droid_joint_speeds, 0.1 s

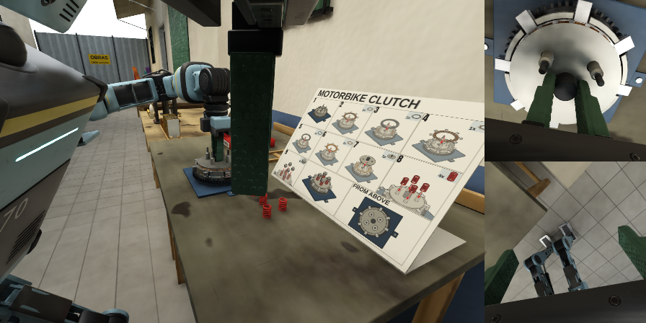R joints 160 65 -91 111 -61 114 -107, 398 -338 253, 0 0 -100, -35 -94 0, 110. L joints 131 54 -89 116 99 -95 75, 458 244 75, -1 0 -100, 21 -98 -1, 23. Torso joints 336. Base. Camera 389 -398 307, 21 91 -36, 98 -22 1

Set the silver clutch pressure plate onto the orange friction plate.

[0.00, 0.00, 0.00, 0.00, 0.00, 0.00, 0.00, 0.00, -0.01, 0.01, 0.00, 0.02, -0.01, 0.01, 0.00, 0.94, 0.000, 0.000, 0.000, 0.00]
